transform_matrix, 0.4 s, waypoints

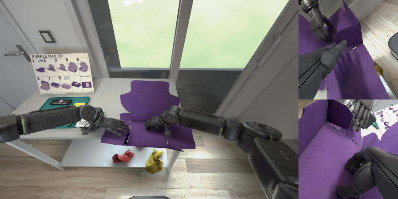R 473 -20 815, 0 0 -100, 33 95 0, 40, tips 11 13 105, 18 65 106, 3 65 105, -10 66 102, -24 68 92. L 446 206 831, -3 7 -100, -12 99 8, 25, tips 46 -87 62, 22 -121 81, 4 -130 85, -15 -122 82, -34 -103 71. Base. Head 0 45. Camera 131 1 1415, 71 0 -71, 0 -100 0
right matrix: -0.946 0.325 0.001 0.473 0.325 0.946 0.003 -0.020 0.000 0.003 -1.000 0.815; gripper: 0.040; thumb: 0.011 0.013 0.105; index: 0.018 0.065 0.106; middle: 0.003 0.065 0.105; ring: -0.010 0.066 0.102; little: -0.024 0.068 0.092
left matrix: -0.992 -0.119 -0.030 0.446 -0.121 0.990 0.074 0.206 0.021 0.077 -0.997 0.831; gripper: 0.025; thumb: 0.046 -0.087 0.062; index: 0.022 -0.121 0.081; middle: 0.004 -0.130 0.085; ring: -0.015 -0.122 0.082; little: -0.034 -0.103 0.071
base: 0.000 0.000 0.000
head: -0.001 0.785

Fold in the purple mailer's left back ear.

right matrix: -0.946 0.324 -0.008 0.472 0.324 0.946 -0.014 -0.022 0.003 -0.016 -1.000 0.802; gripper: 0.048; thumb: 0.010 0.009 0.104; index: 0.018 0.067 0.106; middle: 0.003 0.070 0.107; ring: -0.010 0.065 0.102
left matrix: -0.973 -0.224 -0.056 0.505 -0.230 0.962 0.146 0.288 0.021 0.155 -0.988 0.849; thumb: 0.047 -0.087 0.062; ring: -0.015 -0.121 0.082
base: 0.000 0.000 0.001
head: -0.001 0.784
